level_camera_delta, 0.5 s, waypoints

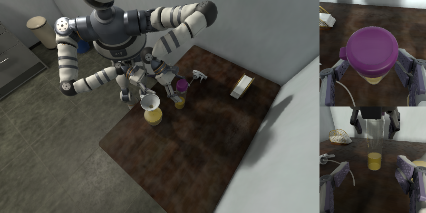R -48 640 450, 89 18 -43, -43 0 -90, 90. L 75 599 383, 63 68 -37, -51 2 -86, 88. Camera 737, -5 89 46, 100 6 0

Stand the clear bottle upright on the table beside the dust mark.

R500500500 L501504500495497496500
